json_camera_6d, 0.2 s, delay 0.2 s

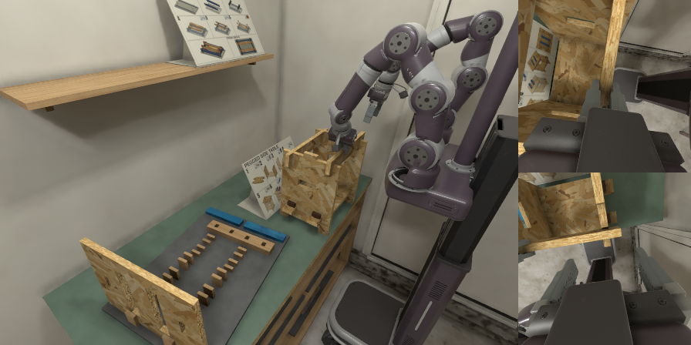R 490 -246 1161, -13 79 60, 60 -42 68, 94. L 350 -95 1097, 31 50 81, 79 33 -51, 18. Base. Camera 1678, 0 -85 -52
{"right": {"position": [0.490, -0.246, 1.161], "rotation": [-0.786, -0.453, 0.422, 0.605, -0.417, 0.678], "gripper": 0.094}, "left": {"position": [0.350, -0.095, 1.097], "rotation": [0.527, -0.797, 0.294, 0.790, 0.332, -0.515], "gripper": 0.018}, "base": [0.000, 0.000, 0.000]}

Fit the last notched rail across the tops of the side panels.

{"right": {"position": [0.490, -0.246, 1.161], "rotation": [-0.786, -0.451, 0.423, 0.605, -0.418, 0.678], "gripper": 0.094}, "left": {"position": [0.345, -0.094, 1.101], "rotation": [0.529, -0.794, 0.299, 0.791, 0.335, -0.511], "gripper": 0.000}, "base": [0.000, 0.000, 0.000]}
